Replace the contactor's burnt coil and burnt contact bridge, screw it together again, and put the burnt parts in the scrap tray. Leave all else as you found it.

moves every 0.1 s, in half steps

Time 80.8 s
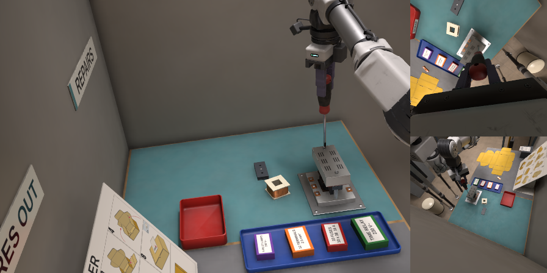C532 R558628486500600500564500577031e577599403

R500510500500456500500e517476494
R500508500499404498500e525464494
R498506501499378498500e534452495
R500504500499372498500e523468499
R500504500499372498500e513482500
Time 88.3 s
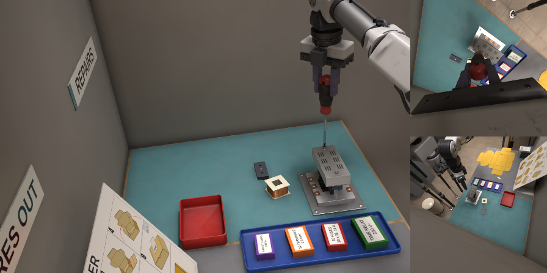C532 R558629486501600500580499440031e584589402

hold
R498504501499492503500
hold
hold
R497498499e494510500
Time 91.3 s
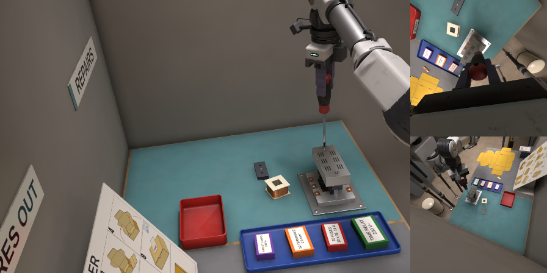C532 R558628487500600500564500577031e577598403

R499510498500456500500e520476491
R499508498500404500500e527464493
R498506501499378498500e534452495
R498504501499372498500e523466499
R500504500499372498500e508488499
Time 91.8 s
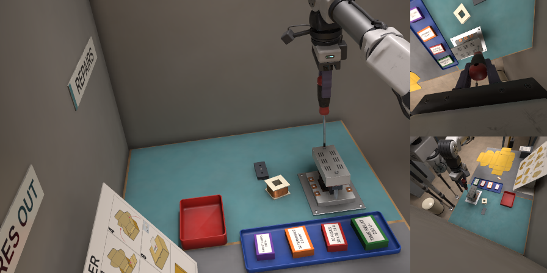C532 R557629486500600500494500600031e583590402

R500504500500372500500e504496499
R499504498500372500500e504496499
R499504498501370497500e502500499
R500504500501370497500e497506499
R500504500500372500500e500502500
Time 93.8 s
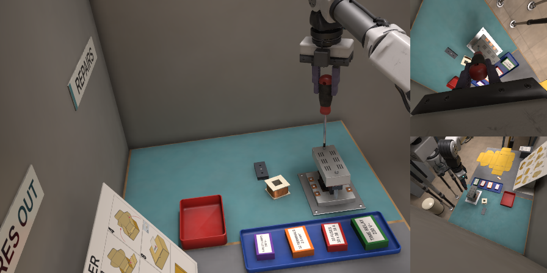C532 R558629486501600500588500453031e584589402

hold
R498494501
R500484500498504501500
R501484496499524503500
R501492489501548502500
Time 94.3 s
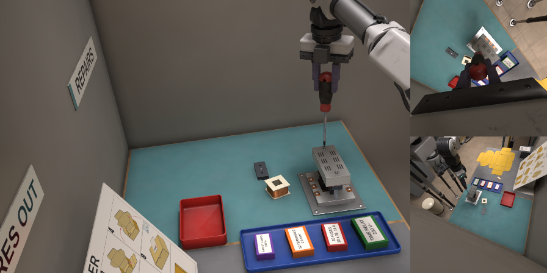C532 R558627486500600500585500447031e584589402

R501498483500574500500
R500500481500592500500e475554493
R500500481500602500500e491534490
R501500479500604500500e510508486
R501500479498604501500e516498484
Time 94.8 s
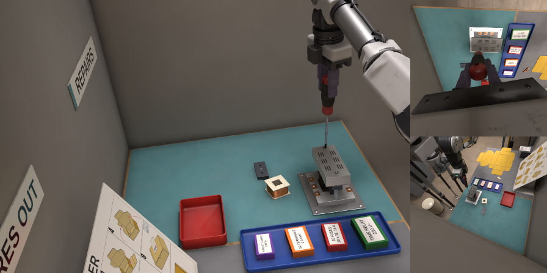C532 R558626481500600500522500402031e581598399

R501500479499604503500e522492482
R500500481500604500500e520496483
R501500479500604500500e518500484
R501500479500604500500e518500484
R500500481501606502500e518498486
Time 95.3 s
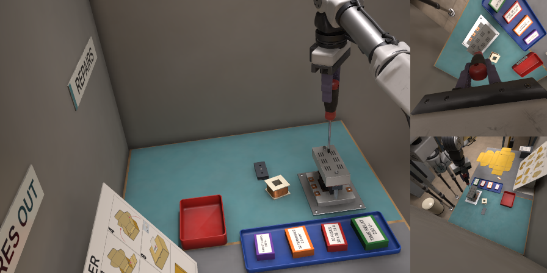C532 R558627476500600500436500423031e586598395

R500500481500606500500e515502487
R500500481498604501500e511506488
R500500479498604501500e516502484
R500500481501604502500e518500486
R502500480501604502500e523494486
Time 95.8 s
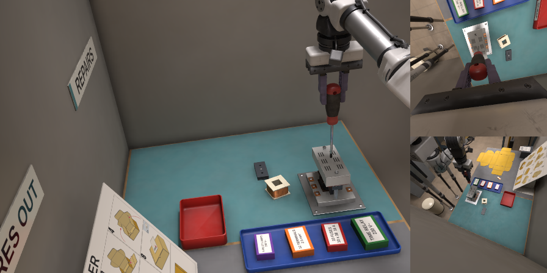C532 R558627471500600500400500506031e590598392

R502502480500604500500e521496487
R502502480500606500500e515502489
R500500481500606500500e515502489
R500500481501604502500e517500488
R502500480501604502500e524494488
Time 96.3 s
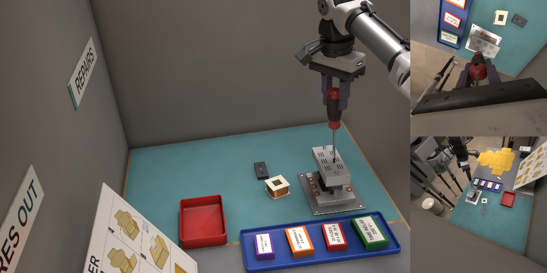C532 R559627466500600500444500583031e594598388

R502500480501604502500e520498489
R502500480498602501500e516500491
R501500483498594501500e512502492
R501500485500582500500e508506493
R503500489500560500500e504512492
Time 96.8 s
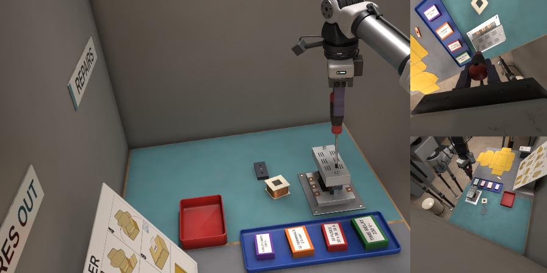C532 R559627461500600500526500597031e598598386

R502500493500542500500e505502496
R501500497500522500500
hold
R500500500
R500500500500500500500
R500502500
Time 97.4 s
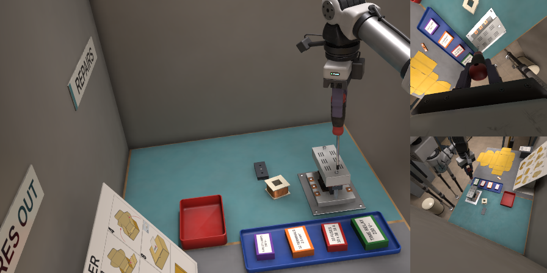C532 R560627460500600500544500590031e599599385

R500506500
R501512502
R501512502
R501510502
R500510500e504498499
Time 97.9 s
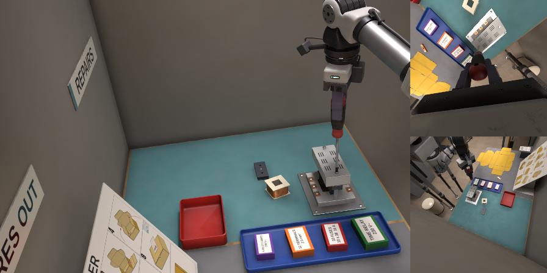C532 R560629461500600500544500590031e599600385

R500514500499492498500
R500514500499450498500
R498514501499404498500e539450502
R498514501501378497500e542446505
R497514499501374497500e525470505
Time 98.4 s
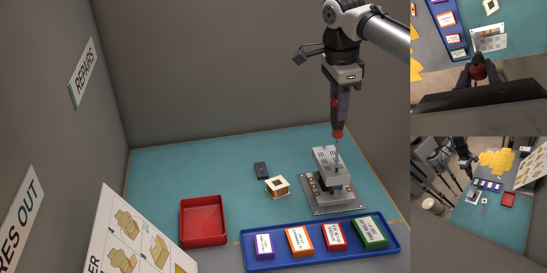C532 R559630461500600500490500600031e605592385

R497512499499372498500e511488501
R497512499501372497500e504496501
R497512499501372497500e501502497
R497512499502372499500e499506498
R498512501500372500500e499508496
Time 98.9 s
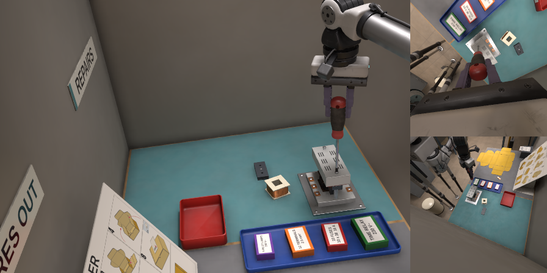C532 R559630460500600500403500524031e606589386

R498512501500372500500e501504497
R497512499502372499500e503506495
R497512499502370499500e504504494
R499512498503370501500e502510493
R500512500501372502500e500512494
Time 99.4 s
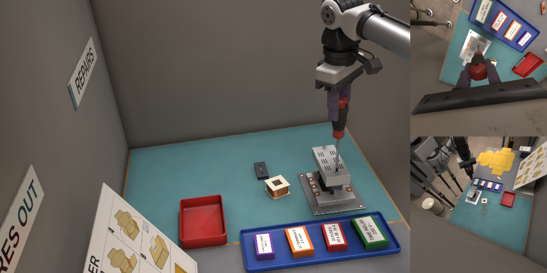C532 R559629460500600500436500423031e606589386

R499512498501372502500e505504496
R497512499500372500500e508498498
R497512499500372500500e508498498
R500512500500372500500e503502497
R500512500501372502500e503504497
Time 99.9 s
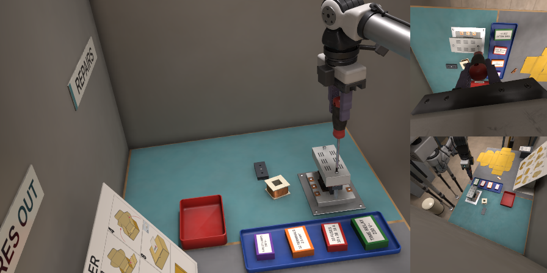C532 R560629460501600500531500405031e607589386

R500512500498372501500e501506496
R498512501498372501500e499508496
R498512501500380500500e509492501
R497512499500420500500e513486502
hold
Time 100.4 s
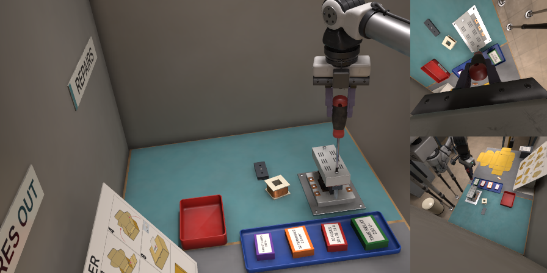C532 R560629460501600501597500474031e609587386

hold
hold
R500500500e495506497
R499492498499508503500e488516495
R501490497499548503500
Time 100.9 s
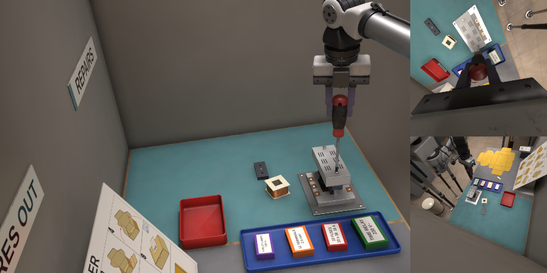C532 R560629460500600500596500472031e608589386

R501492497499594503500
R501498497500622500500e454562494
R499502498499626498500e476532497
R497500499498626501500e496502501
R500498500499626503500e494504502
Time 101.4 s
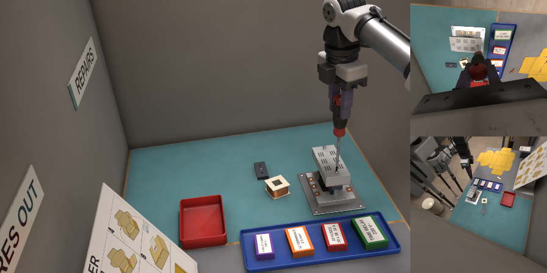C532 R560628459500600500523500403031e600598384

R498500501500626500500e494508500
R498502501500626500500e496506499
R498500501500626500500e500498500
R501498502501628502500e503494501
R499500503499628503500e504492501
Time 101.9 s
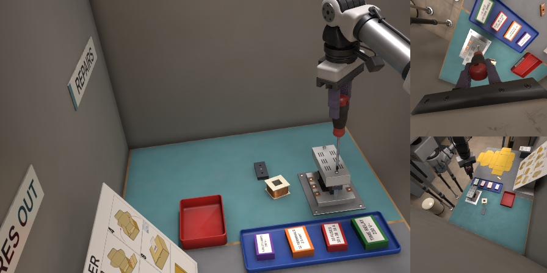C532 R559628460500600500422500437031e600599385

R499500503499626503500e503494501
R501500502498626501500e501496502
R501500502500628500500e500500500
R500500500500628500500e500500500
R500500500500626500500e497502499
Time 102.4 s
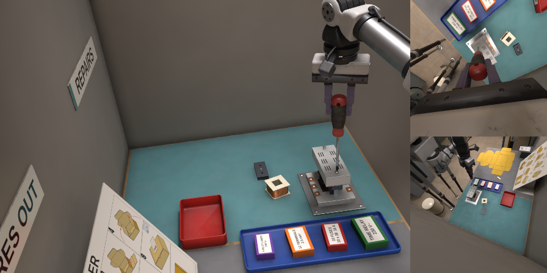C532 R559628460500600500406500533031e600599385

R503500501500626500500e497504499
R503500501501628502500e500502500
R503500501501628502500e502500499
R502498499501626502500e500500500
R502500499500626500500e500500500
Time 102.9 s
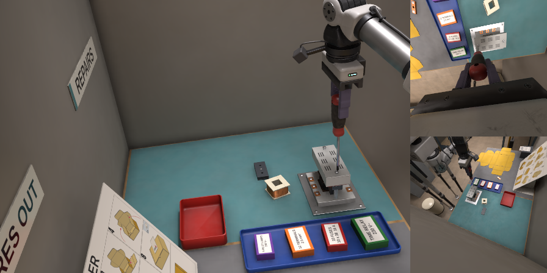C532 R560628460500600500499500600031e599599385

R502500499500618500500e503498501
R500500500500578500500e503496501
hold
R500500500500506500500
hold
hold
